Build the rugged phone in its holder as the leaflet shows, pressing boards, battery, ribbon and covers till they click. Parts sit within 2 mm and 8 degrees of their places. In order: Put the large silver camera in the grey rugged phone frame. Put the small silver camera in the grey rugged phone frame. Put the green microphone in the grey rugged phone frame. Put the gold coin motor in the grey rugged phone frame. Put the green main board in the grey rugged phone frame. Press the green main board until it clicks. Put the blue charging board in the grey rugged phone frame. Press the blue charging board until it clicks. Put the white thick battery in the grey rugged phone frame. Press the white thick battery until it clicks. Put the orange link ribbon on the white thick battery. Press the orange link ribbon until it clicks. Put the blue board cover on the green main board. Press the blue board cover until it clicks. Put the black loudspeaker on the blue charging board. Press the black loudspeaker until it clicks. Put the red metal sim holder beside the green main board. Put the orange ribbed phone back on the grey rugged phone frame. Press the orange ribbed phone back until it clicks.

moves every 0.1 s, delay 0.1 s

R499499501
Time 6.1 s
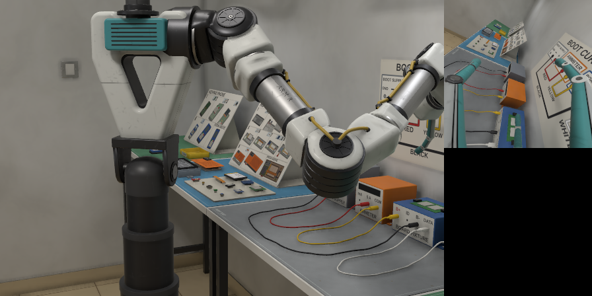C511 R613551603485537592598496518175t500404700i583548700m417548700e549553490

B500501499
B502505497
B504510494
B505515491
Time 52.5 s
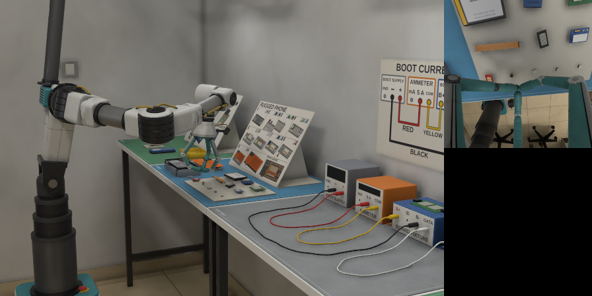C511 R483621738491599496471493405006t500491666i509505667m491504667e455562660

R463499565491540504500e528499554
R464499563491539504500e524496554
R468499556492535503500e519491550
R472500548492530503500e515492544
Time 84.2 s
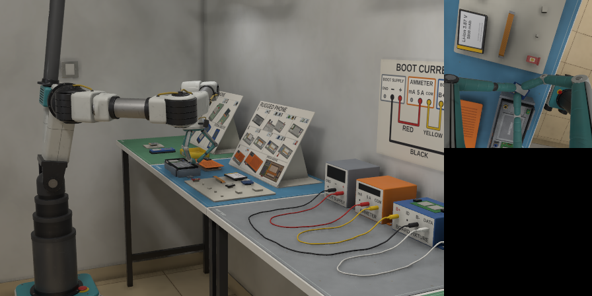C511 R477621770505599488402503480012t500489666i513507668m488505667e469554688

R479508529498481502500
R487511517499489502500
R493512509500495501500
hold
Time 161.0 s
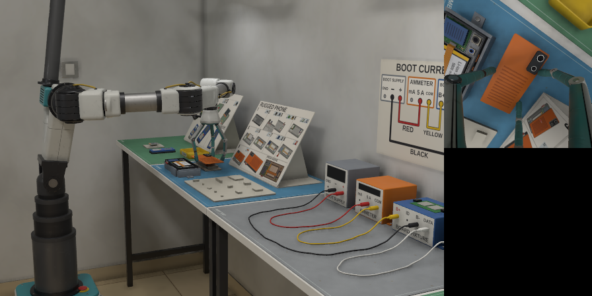C511 R491621819500600500591500541099t500439699i545529700m455529700e472551732

hold
Ri496488499m502489499
hold
Ri497488499
R498498500
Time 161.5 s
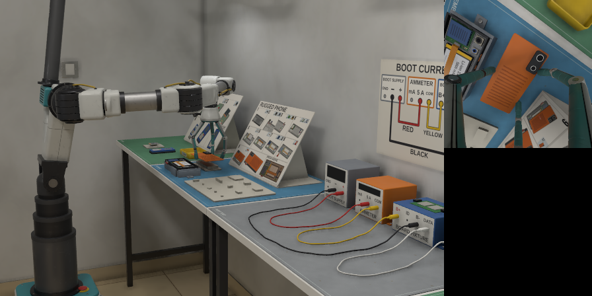C511 R491619819500600500591500541100t500438699i546528700m454528700e472550732

R493493496
R486487491
R475485481500501499500
R464487473
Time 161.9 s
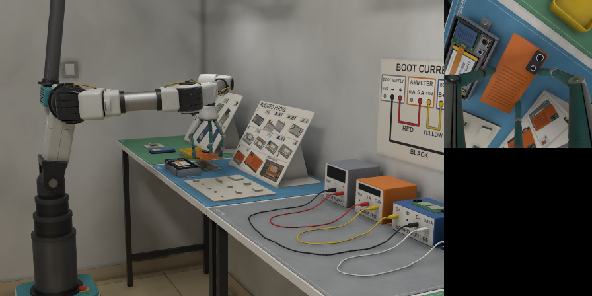C511 R488616817501600500591500541100t500438699i546528699m454528699e472549730

R457492466
R454496464500501500500e502498462
R458501468
R465505474500501500500
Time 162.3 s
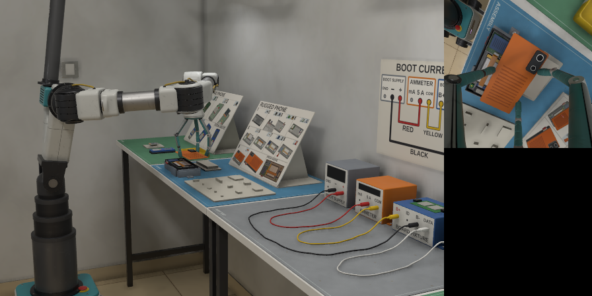C511 R474614805502600501592498540100t500438699i546528699m454528699e473547718

R477509483
R487510491499501501500
R494507497
hold
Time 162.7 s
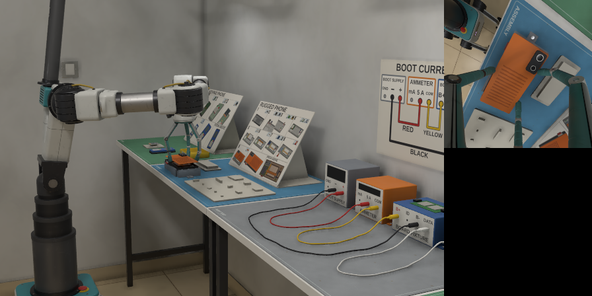C511 R466617799502600500592498539100t500438699i546528699m454528699e473548711

hold
hold
R499501501
R500503501500500501500
R500504501
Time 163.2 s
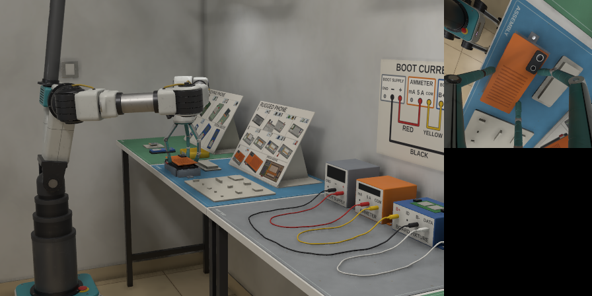C511 R466618799502600500592499539100t500438699i546528699m454528699e473549711

R499503500
hold
hold
R499499501
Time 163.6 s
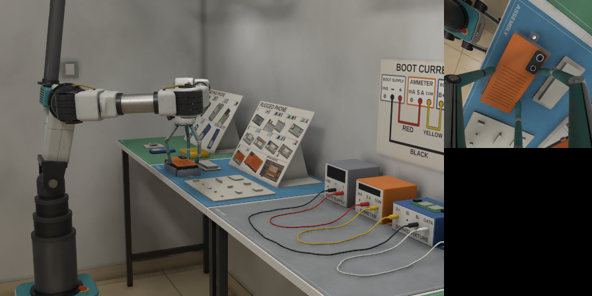C511 R466619799501600500592499539100t500438699i546528699m454528699e473550711

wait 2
Rt500512500i497492500m502493500
Rt500504500i499497500m500497500
Rt500499500i501500500m499500500
Rt500499500i501501500m499501500
Rt500499500i502501500m498501500
Rt500498500i503501500m497501500
Rt500495500i508503500m493503500
Rt500492500i512505500m489506500
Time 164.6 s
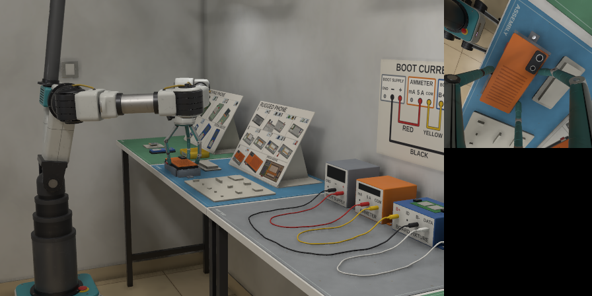C511 R466620799501600500592499539105t500435699i548529700m452529699e473550711

Rt500495500m491505500
Rt500500501
R499498500t500503501
R499494500t500503500m499500500
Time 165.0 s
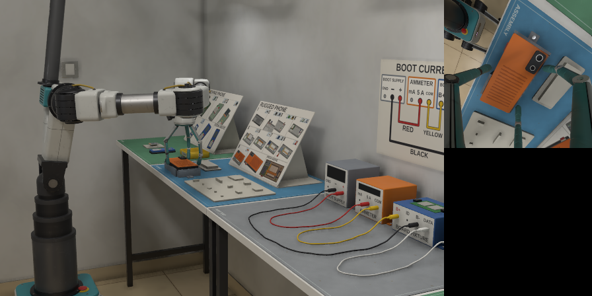C511 R466620799501600500592499539126t500429699i559534700m442534700e473550711

R499490500
R498486501
R498485501
R499488501
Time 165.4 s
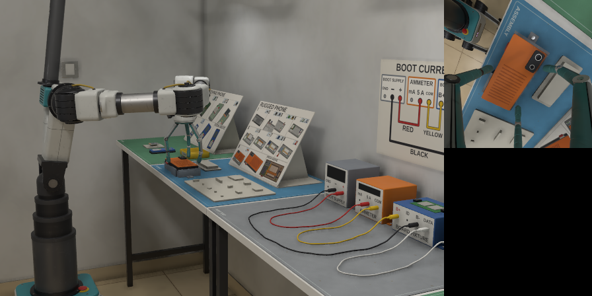C511 R466617799501600500592499539124t500432699i559534700m441534700e473549711

R499493500
hold
hold
hold
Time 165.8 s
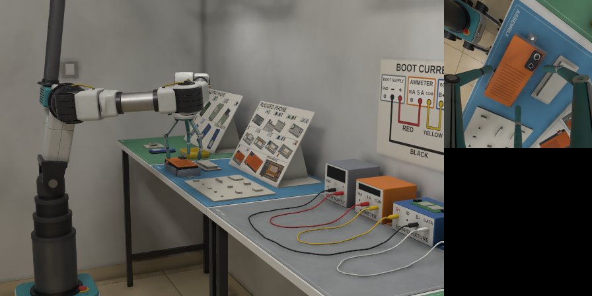C511 R466614799501600500592499539124t500432699i559534700m441534700e473548711

R494499498499500501500
R487499495498500503500
R479499492497500506500
R473500489497500507500
R474500489497500507500
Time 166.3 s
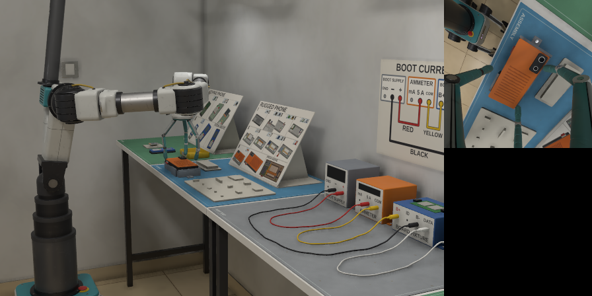C511 R462614798497600498592503539124t500432699i559534700m441534700e473548711

R479501491498500506500
R487504496498500504500
R494508499
R497510500
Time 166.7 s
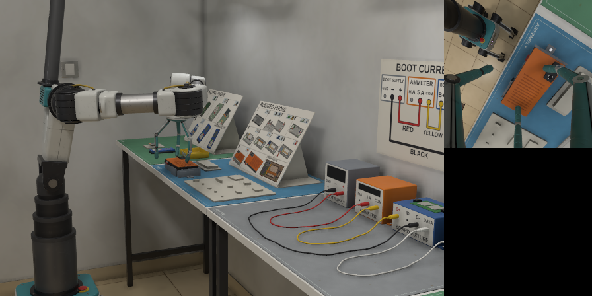C511 R454615794490599496592511539124t500432699i559534700m441534700e473550710

R499509501
R499509500
R499512500
R499513500
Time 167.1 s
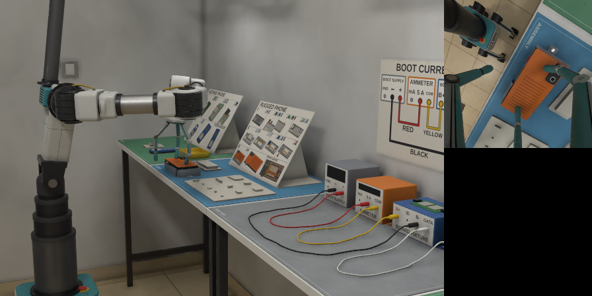C511 R454617794490599496592511539124t500432699i559534699m440534699e473551710

R499515500e500505498
hold
R499512500m502502502
R500508499i502502502
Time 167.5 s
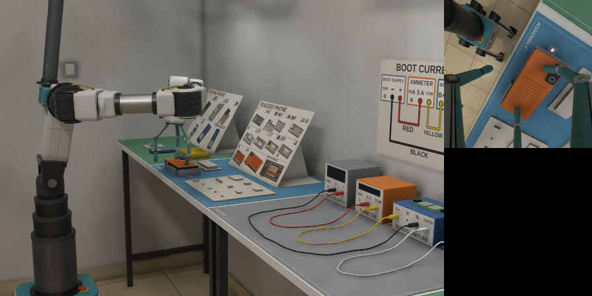C511 R454618794492600497592509539124t500432699i558533698m439533698e473551710

R500501499m503502502
R499493500i502502502
R499485500
R498479501
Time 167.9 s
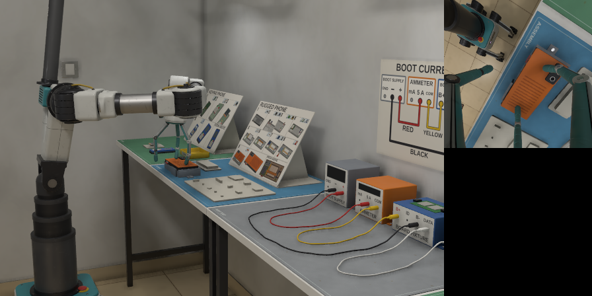C511 R454617794491600496592510539124t500432699i559534700m441534700e473550710

R498478500m499499499
R498485500i499499499
R499493500
hold
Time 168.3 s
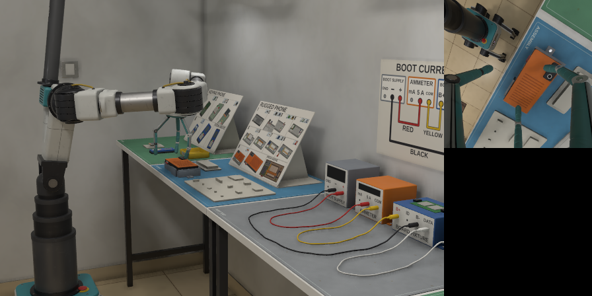C511 R454611794489599495591512539124t500432699i560535700m441534699e473548710

hold
R499491501t500498500i502501500m498501500
R498482500501501499500t500492500i507504500m493504500
R493471498504505495500t500487500i511507500m488507500
